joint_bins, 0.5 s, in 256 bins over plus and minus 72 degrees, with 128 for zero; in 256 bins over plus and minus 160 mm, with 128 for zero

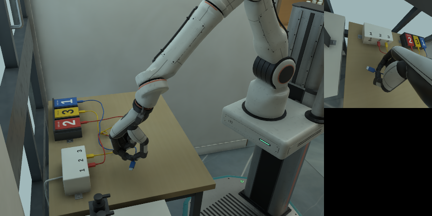R joints 11 25 112 -33 36 55, 591 -117 59, -17 27 -95, 54 -78 -32, 0, tips 24 57 155, 27 74 157, 9 65 88, -14 62 79, -31 60 72. Torso joints 526. Base. Camera 1056 572 773, -55 -66 -52, -78 62 4

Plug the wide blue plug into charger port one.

116 144 105 101 168 188 0 128 128 128 128 128 128 128 128 128 128 128 128 128 128 128 128 128 128 128
